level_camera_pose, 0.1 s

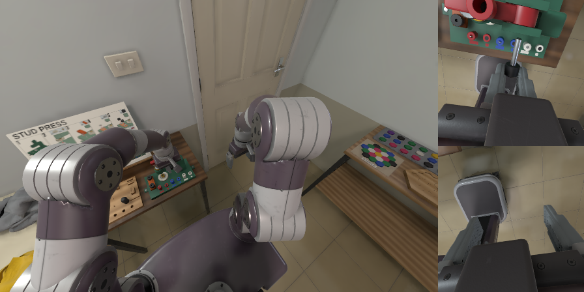R 91 546 369, 0 100 0, 86 0 52, 94. L -217 588 351, -6 99 9, 85 0 53, 20. Base. Camera 742, 0 77 64, 100 0 0
R523637342500600500586500552094 L446647338494599509585500553020 B500500500

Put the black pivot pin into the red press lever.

L446647338495599509585500553011
